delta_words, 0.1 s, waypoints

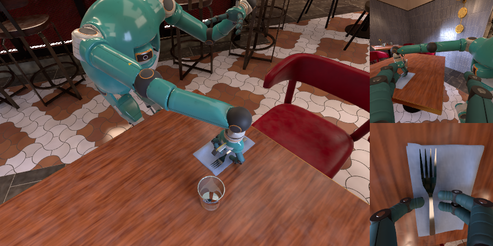R 112 650 426, -3 99 17, -66 -15 73, 23, tips 0 -21 129, 12 19 131, -12 20 130. L 134 368 882, -61 7 -79, -79 1 61, 126, tips 0 75 145, 12 -74 147, -12 -74 147. Camera 659, -5 74 67, 100 7 0

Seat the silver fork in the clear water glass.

R right 1 tipaway 0 close 1t500500501i500500500m500500500 L right 0
